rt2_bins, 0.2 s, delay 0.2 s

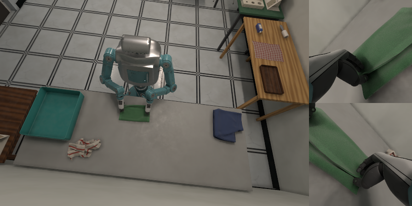R 403 -122 825, -7 0 -100, 100 4 -7, 21, tips 15 28 124, 21 64 125, 4 65 125. L 404 122 824, -9 0 -100, -100 -3 9, 22, tips 15 -28 124, 21 -64 125, 4 -64 125. Base. Camera 890 155 2195, -39 2 -92, -9 99 6

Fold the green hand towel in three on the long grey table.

0 130 128 128 128 126 128 255 128 134 127 128 124 127 128 125 128 130 128 128 128 125 127 255 129 120 126 128 133 126 128 131 127 128 128 128
